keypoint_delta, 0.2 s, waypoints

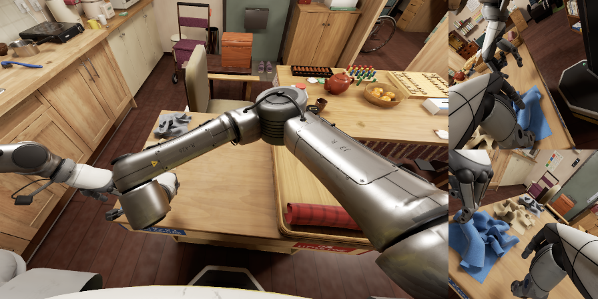R -179 552 248, 0 100 0, -10 0 99, 28, tips 14 20 134, 16 81 135, 6 47 80, -10 44 71. L -352 551 246, 0 100 0, -100 0 -7, 28, tips 14 -20 134, 17 -81 136, 7 -47 80, -11 -43 71. Base. Camera 638, 0 77 63, 100 0 0

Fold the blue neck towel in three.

R500500500500500495499500504t500500500i499501501m500500501r500500500 L511511499502500502493501497t500500500i500500500m500500501r500500500 B500500500
